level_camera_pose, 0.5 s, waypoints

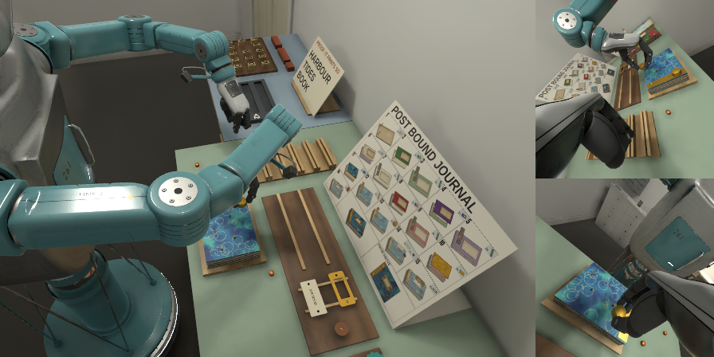R -58 678 540, 6 100 0, -98 6 -17, 17, tips 15 30 124, 22 63 126, 4 62 125. L -81 655 769, 0 100 0, -67 0 74, 0, tips 21 -44 80, 17 -46 124, 6 -44 75. Base. Camera 781, 0 74 67, 100 -1 0
R485670385506600500402506483017t500500500i500500500m500500500 L480664442500600500433500574000t500500500i500500500m500500500 B500500500

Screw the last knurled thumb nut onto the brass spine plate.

R481675397504600502418505442002t501511497i499492497m500497499 Li500499501
